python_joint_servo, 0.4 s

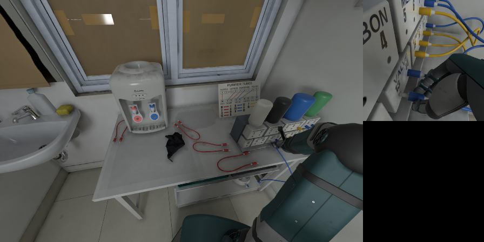R joints 31 26 113 0 57, 588 -279 792, 51 28 -81, 27 -95 -16, 7, tips 12 35 124, 22 57 126, 3 56 126. Torso joints 437. Base. Camera 21 189 1397, 73 15 -66, 20 -98 0
arm.servo_j([0.546, 0.448, 1.968, -0.006, 1.002])
arm.gripper.move(0.007)
arm.move_thumb(0.012, 0.035, 0.124)
arm.move_index(0.022, 0.057, 0.126)
arm.move_middle(0.003, 0.056, 0.126)
torso.move(0.437)
base.move(0.000, 0.000, 0.000)

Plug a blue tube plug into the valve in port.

arm.servo_j([0.553, 0.439, 1.979, -0.009, 1.004])
arm.gripper.move(0.000)
arm.move_thumb(0.017, 0.053, 0.119)
arm.move_index(0.020, 0.045, 0.121)
arm.move_middle(0.004, 0.049, 0.122)
base.move(0.000, 0.000, 0.001)
